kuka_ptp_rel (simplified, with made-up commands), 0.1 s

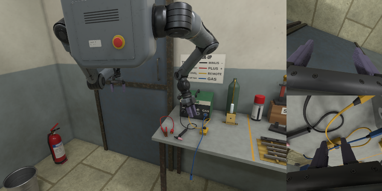R joints 73 26 -125 73 -68 -6 -94, 411 -315 845, -22 -32 -92, 83 -56 0, 32. L joints 25 2 8 74 -12 -99 3, 568 298 943, 0 0 -100, 0 100 0, 94. Torso joints 657. Base. Camera -659 -318 1379, 89 29 -34, 29 -96 -6

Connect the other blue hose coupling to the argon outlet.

R: PTP_REL {A1 0.38, A2 4.87, A3 1.19, A4 6.40, A5 1.39, A6 -2.12, A7 3.75}
